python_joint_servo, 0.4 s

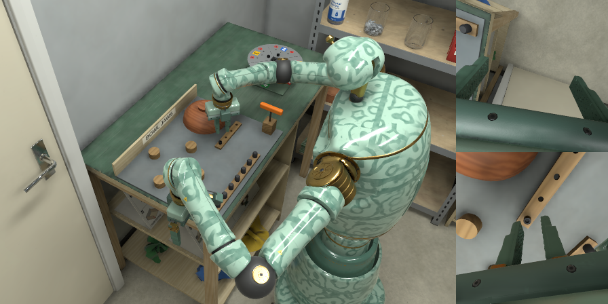R joints 82 12 -65 87 123 -140 -8, 520 -36 82, -1 -1 -100, -77 -64 1, 25. L joints 65 75 -33 113 151 -149 95, 422 420 168, -1 0 -100, -1 100 0, 110. Torso joints 245. Base. Camera 74 994 1178, 26 -63 -74, -92 -40 2
right.servo_j([1.437, 0.210, -1.141, 1.527, 2.144, -2.440, -0.141])
right.gripper.move(0.025)
left.servo_j([1.133, 1.314, -0.573, 1.969, 2.636, -2.603, 1.652])
left.gripper.move(0.110)
torso.move(0.245)
base.move(0.000, 0.000, 0.000)

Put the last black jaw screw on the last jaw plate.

right.servo_j([1.404, 0.153, -1.121, 1.490, 2.089, -2.450, -0.311])
left.servo_j([1.133, 1.314, -0.573, 1.968, 2.636, -2.603, 1.651])
